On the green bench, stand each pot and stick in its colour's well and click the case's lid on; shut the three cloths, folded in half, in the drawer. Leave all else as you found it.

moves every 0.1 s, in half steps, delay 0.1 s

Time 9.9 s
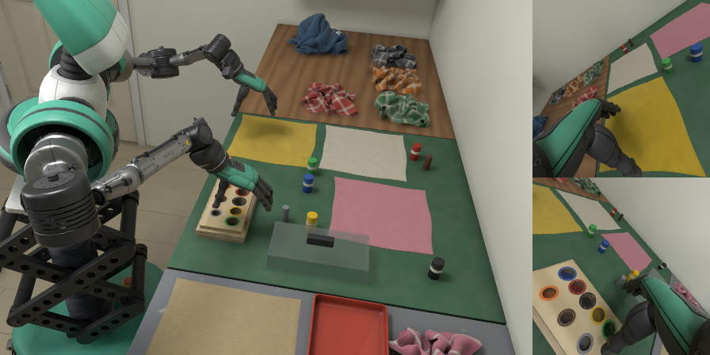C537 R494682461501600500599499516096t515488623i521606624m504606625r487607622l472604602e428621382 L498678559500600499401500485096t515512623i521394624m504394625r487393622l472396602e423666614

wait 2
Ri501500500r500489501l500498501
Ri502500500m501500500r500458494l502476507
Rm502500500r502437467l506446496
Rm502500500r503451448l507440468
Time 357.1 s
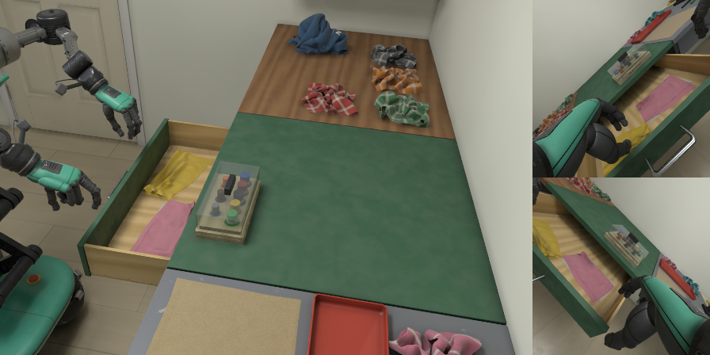C537 R395684457509600501599491508074t515502625i524591626m507591625r490540566l479539559e319666389 L406685534517598493409518537023t515472624i524434625m507434625r490460566l479461560e335642623

hold
L508506500500500502500
hold
hold
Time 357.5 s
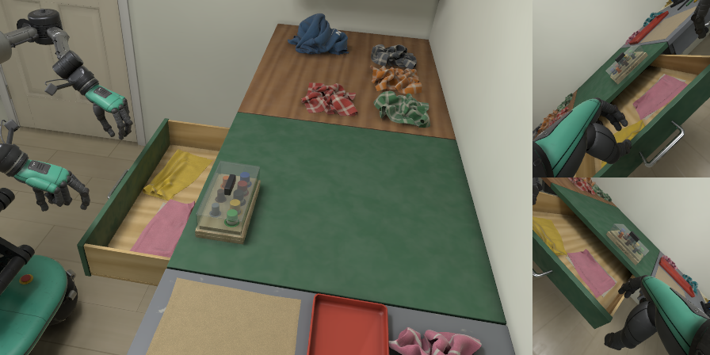C537 R392685457509600501599491508074t515502625i524591626m507591625r490540566l479539559e315666388 L403686534516598493409517537023t515472624i524434625m507434625r490460566l479461560e331643623

hold
hold
hold
hold
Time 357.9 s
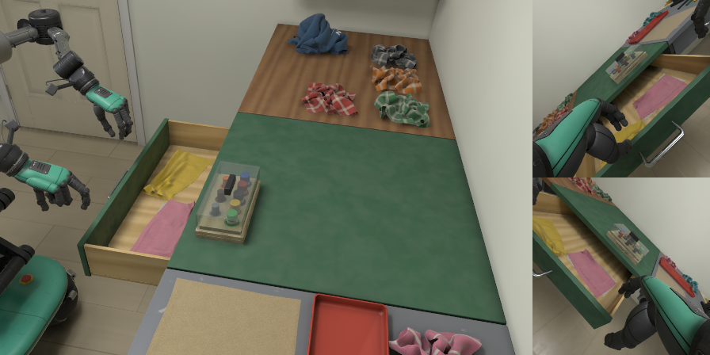C537 R391685457509600501599491508074t515502625i524591626m507591625r490540566l479539559e315666388 L402685534517598494409518537023t515472624i524434625m507434625r490460566l479461560e331642623

hold
hold
L498504500t500505500i500496500m500496500
L496510499t500506500i500494500m500494500
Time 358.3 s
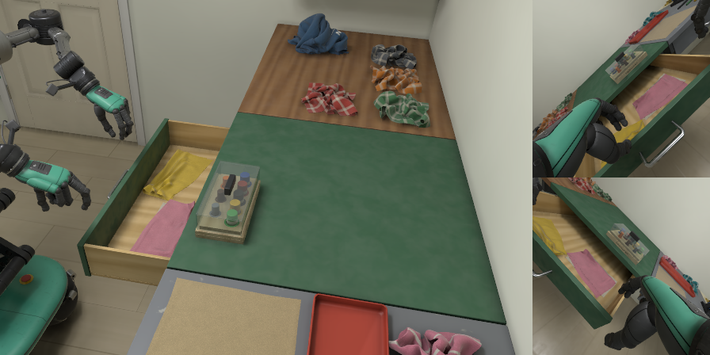C537 R391685457509600501599491508074t515502625i524591626m507591625r490540566l479539559e315666388 L402685534516598494409518537023t515472624i524434625m507434625r490460566l479461560e331642623

L494522499
L489530498500498500500
L487540499
L485544497500498498500
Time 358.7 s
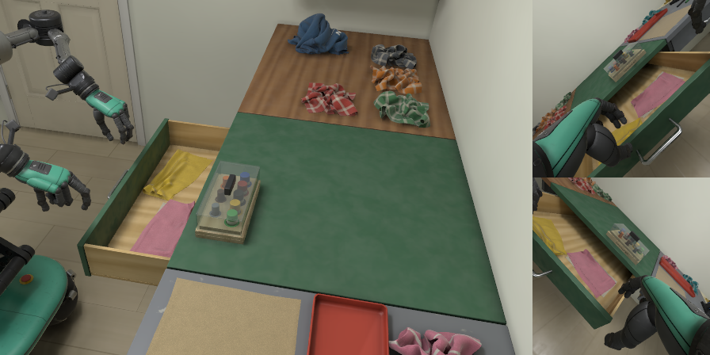C537 R391685457509600501599491508074t515502625i524591626m507591625r490540566l479539559e315666388 L401689534516598494409518537034t515477624i524428625m507428625r490460566l479461560e331643623

L485546497
L485546497500498498500
L485546497
L483546498498498498500
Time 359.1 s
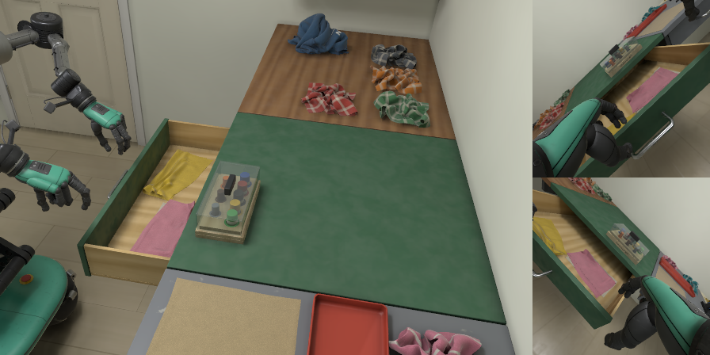C537 R391685457509600501599491508074t515502625i524591626m507591625r490540566l479539559e315666388 L397700533518598494408519535034t515478624i524428625m507428625r490460566l479461560e330646623

L485544497497498497500
L485540497498498490500
L487532497496496482500
L487528497493496477500
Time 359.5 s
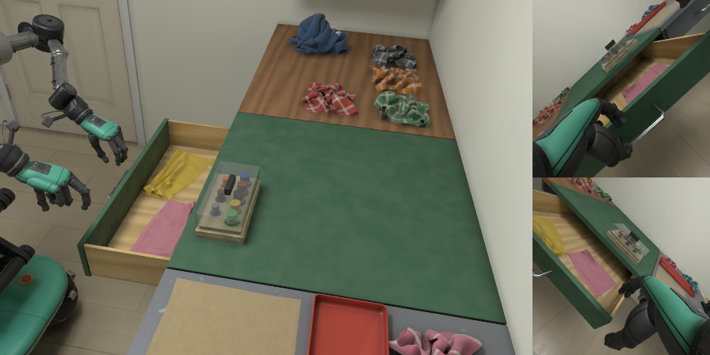C537 R391685457509600501599491508074t515502625i524591626m507591625r490540566l479539559e315666388 L395708533521598492409522534034t515478624i524428625m507428625r490460566l479461560e330648623

L487526497490496474500
L487524495490498472500
L487524495490498472500
L489524494492496471500
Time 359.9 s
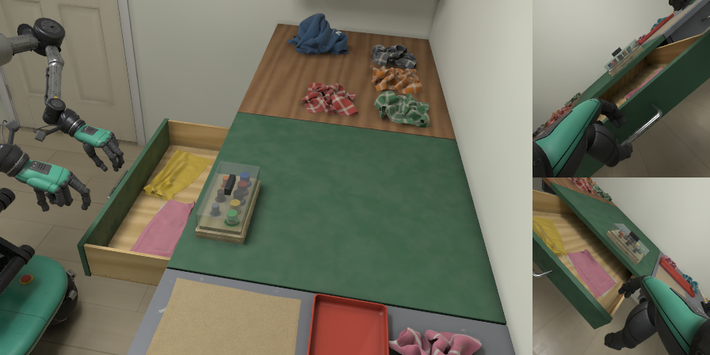C537 R391685457509600501599491508074t515502625i524591626m507591625r490540566l479539559e315666388 L393714532538592487413540530034t515478624i524428625m507428625r490460566l479461560e328652623

L490522494492496471500
L493520495492498471500
L495516497491498469500e514524489
L495512497492498471500
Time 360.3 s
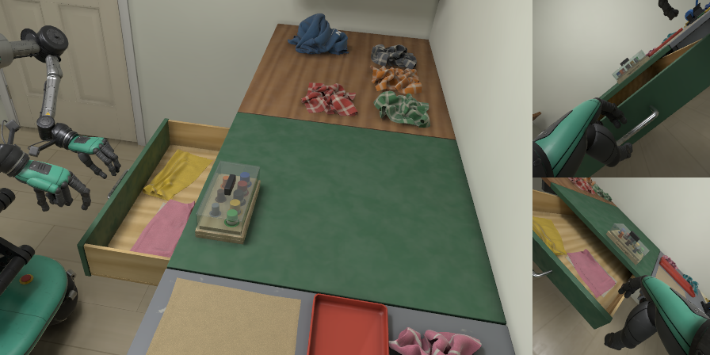C537 R391685457509600501599491508074t515502625i524591626m507591625r490540566l479539559e315666388 L391718530556581483422558524034t515478624i524428625m507428625r490460566l479461560e329658622

L497508497492500471500
L498508498492500471500
L500510498492500471500
L500510498492500471500
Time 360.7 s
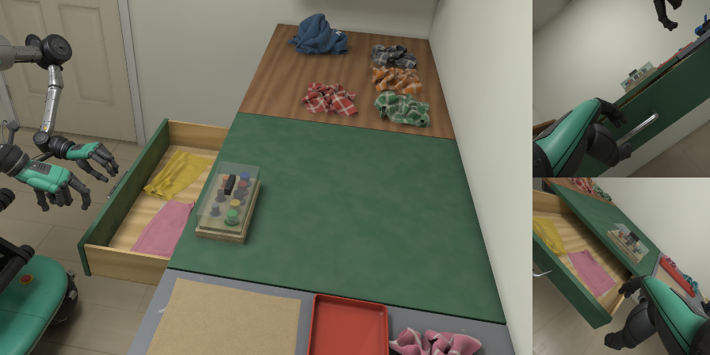C537 R391685457509600501599491508074t515502625i524591626m507591625r490540566l479539559e315666388 L391720530571567478436575520035t515478624i524428625m507428625r490460566l479461560e332663619

L500510498492500471500
L500510498492498471500
L499510496492498475500
L499508496493500479500
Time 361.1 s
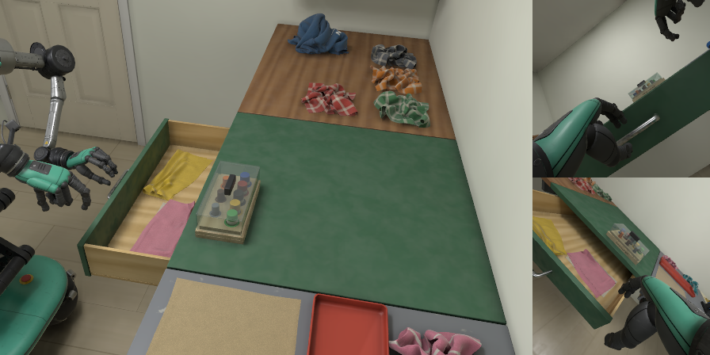C537 R391685457509600501599491508074t515502625i524591626m507591625r490540566l479539559e315666388 L391722529585547475455588514035t515478624i524428625m507428625r490460566l479461560e335672613

L500504500495500485500
L500502500496500491500
hold
hold
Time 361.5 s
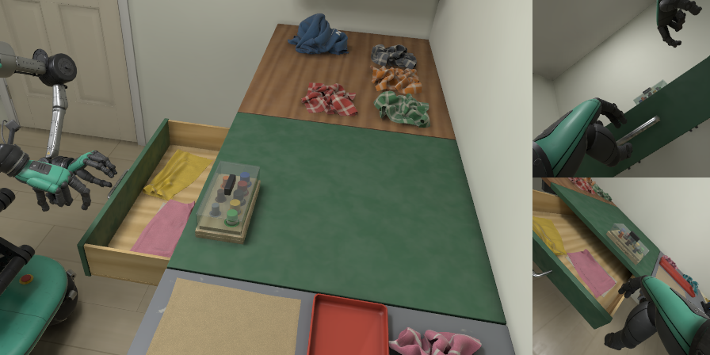C537 R391685457509600501599491508074t515502625i524591626m507591625r490540566l479539559e315666388 L392722529589538473464593511035t515478624i524428625m507428625r490460566l479461560e336675611

hold
hold
L502500500500498500500
L504502499
L508504498500496500500
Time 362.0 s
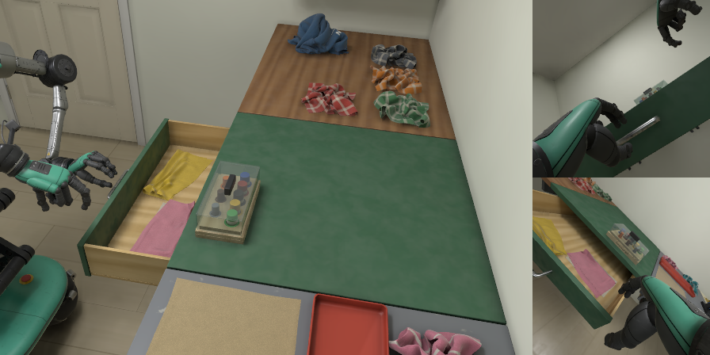C537 R391685457509600501599491508074t515502625i524591626m507591625r490540566l479539559e315666388 L392722529589538474464593510035t515478624i524428625m507428625r490460566l479461560e336675611

L514504497500496500500e512504489
L517504494500494500500
L518504496500492500500
L518504496
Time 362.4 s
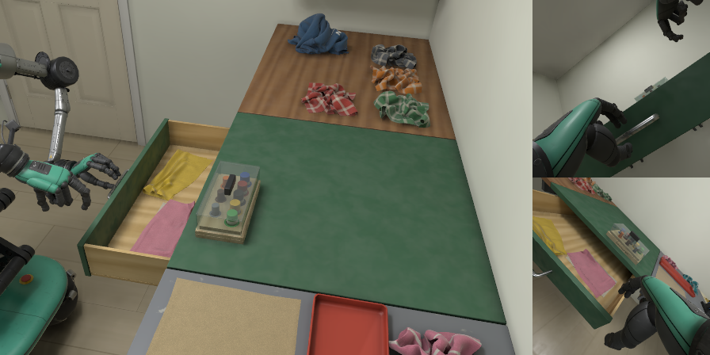C537 R391685457509600501599491508074t515502625i524591626m507591625r490540566l479539559e315666388 L395723528590538477463593509035t515478624i524428625m507428625r490460566l479461560e338676609

L518506496502496500500
L517504494
L516504497500498500500
L514502497
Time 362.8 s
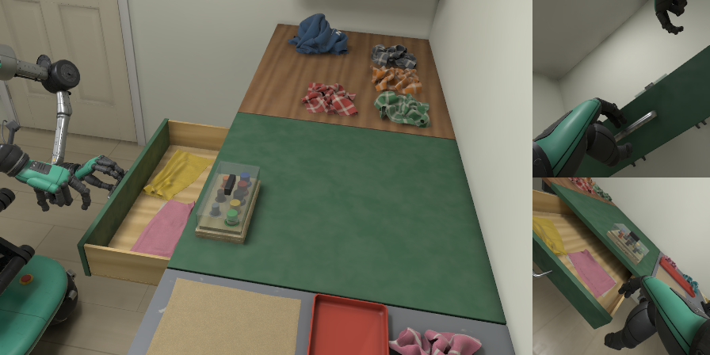C537 R391685457509600501599491508074t515502625i524591626m507591625r490540566l479539559e315666388 L398725527590537480464593508035t515478624i524428625m507428625r490460566l479461560e339678607

L512502497
L508502498
L504502501
L502500500
